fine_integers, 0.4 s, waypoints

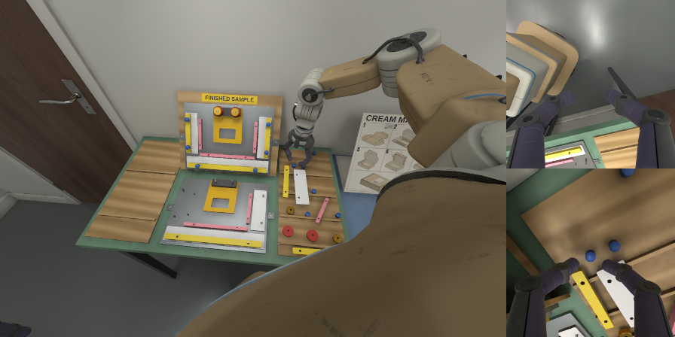R 381 -469 46, 0 0 -100, -95 -32 0, 28, tips 0 -23 146, 0 22 147. L 295 300 150, 0 1 -100, 83 55 0, 37, tips 0 27 146, 0 -27 146. Base. Head -36 52. Camera 78 -45 631, 50 -36 -79, -59 -81 0
38086,-46922,4605,25553,-18258,-1,2791,0,-2252,14603,0,2199,14669,29518,30034,15000,-14813,-27649,-94,3709,0,2704,14612,0,-2665,14633,0,0,0,-6273,9076

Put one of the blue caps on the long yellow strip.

38092,-46888,2317,25545,-18251,-45,2858,0,-2274,14598,0,2230,14665,29527,30038,14996,-14816,-27655,-75,3739,0,2682,14609,0,-2674,14631,-2,-1,0,-6271,9076
